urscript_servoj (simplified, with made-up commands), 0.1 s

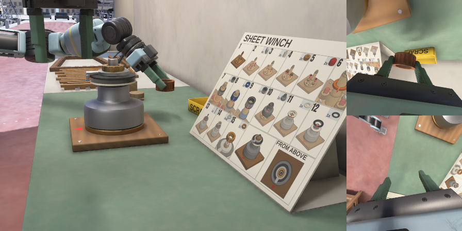R joints 148 55 -88 106 -69 108 -67, 464 -289 1043, 0 0 -100, 86 51 0, 76. L joints 110 23 -68 73 62 -60 17, 744 80 911, 60 -38 -71, 53 85 -1, 55. Torso joints 321. Base. Camera 459 -929 1110, 29 92 -27, 96 -29 1
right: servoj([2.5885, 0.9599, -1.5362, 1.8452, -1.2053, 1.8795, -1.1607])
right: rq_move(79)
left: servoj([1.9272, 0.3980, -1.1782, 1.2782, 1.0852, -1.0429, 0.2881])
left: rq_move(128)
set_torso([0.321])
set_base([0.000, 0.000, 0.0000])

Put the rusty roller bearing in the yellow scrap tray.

right: servoj([2.5886, 0.9598, -1.5360, 1.8458, -1.2046, 1.8791, -1.1598])
left: servoj([1.9357, 0.3466, -1.1809, 1.2016, 1.0557, -1.0266, 0.3010])
left: rq_move(150)
